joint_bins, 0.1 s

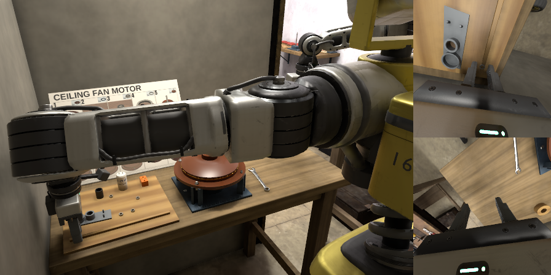R joints 114 49 -116 110 -78 78 -101, 419 -209 198, 0 0 -100, 38 93 0, 58. L joints 87 75 -116 81 -86 62 -89, 396 504 26, 0 0 -100, -100 7 0, 24. Torso joints 431. Base. Camera -254 493 542, 80 -42 -42, -47 -88 -1

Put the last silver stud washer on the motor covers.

128 128 128 128 128 128 128 135 128 128 128 129 125 128 131 19 128 128 128 128
